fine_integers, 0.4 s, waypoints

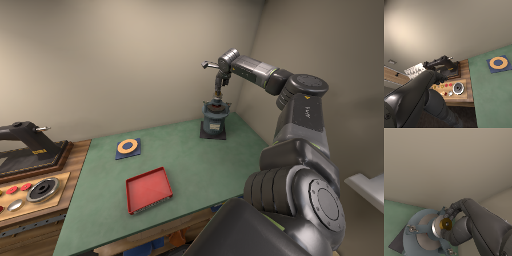R 472 -673 302, 0 -1 -100, 65 -76 1, 24, tips 14 27 124, 24 65 125, 6 66 125, -10 41 57, -21 41 52. L 531 146 418, 0 0 -100, -100 0 0, 96, tips 15 12 123, 21 -106 124, 4 -106 125, -13 -107 122, -28 -104 102. Base. Head -44 40. Camera 58 -61 648, 54 -53 -65, -69 -72 1
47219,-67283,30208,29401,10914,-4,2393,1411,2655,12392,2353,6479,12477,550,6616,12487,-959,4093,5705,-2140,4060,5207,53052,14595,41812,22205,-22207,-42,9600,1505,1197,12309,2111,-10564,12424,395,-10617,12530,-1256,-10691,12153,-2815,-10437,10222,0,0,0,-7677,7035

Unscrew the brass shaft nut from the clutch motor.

47146,-67478,30225,29375,11014,-6,1042,1390,2744,12394,2326,6444,12495,554,6513,12511,-1032,4089,5638,-2120,4103,5169,53045,14556,41831,22207,-22205,-50,9600,1504,1196,12309,2112,-10564,12424,395,-10617,12530,-1256,-10691,12154,-2815,-10437,10222,0,0,0,-7671,7029
